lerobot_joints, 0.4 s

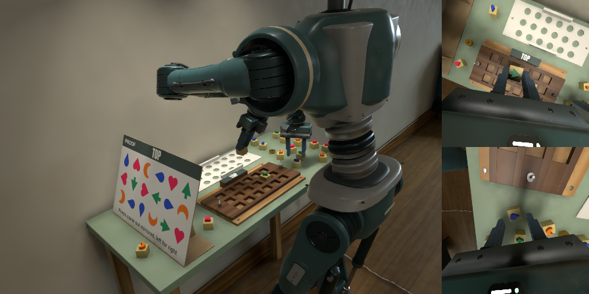R joints 30 60 -68 122 -130 79 128, 299 -242 61, 0 0 -100, 93 37 0, 46. L joints 83 6 -108 116 58 -96 -58, 345 9 177, 39 19 -90, 17 -98 -13, 29. Torso joints 459. Base. Camera -373 764 628, 68 -62 -40, -70 -71 -9
{"right_j1.pos": 30.1, "right_j2.pos": 60.0, "right_j3.pos": -67.7, "right_j4.pos": 122.2, "right_j5.pos": -130.2, "right_j6.pos": 78.6, "right_j7.pos": 128.5, "right_grip.pos": 42, "left_j1.pos": 83.4, "left_j2.pos": 6.3, "left_j3.pos": -108.4, "left_j4.pos": 116.1, "left_j5.pos": 58.4, "left_j6.pos": -95.7, "left_j7.pos": -58.1, "left_grip.pos": 26, "t1.pos": 459.0, "forward.pos": 0.0, "left.pos": 0.0, "turn_left.pos": 0.0}

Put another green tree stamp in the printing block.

{"right_j1.pos": 30.1, "right_j2.pos": 60.1, "right_j3.pos": -67.7, "right_j4.pos": 122.3, "right_j5.pos": -130.2, "right_j6.pos": 78.5, "right_j7.pos": 128.4, "right_grip.pos": 42, "left_j1.pos": 74.1, "left_j2.pos": 5.4, "left_j3.pos": -119.6, "left_j4.pos": 113.6, "left_j5.pos": 45.3, "left_j6.pos": -90.0, "left_j7.pos": -59.6, "left_grip.pos": 22, "t1.pos": 458.8, "forward.pos": -0.2, "left.pos": 0.1, "turn_left.pos": 0.0}
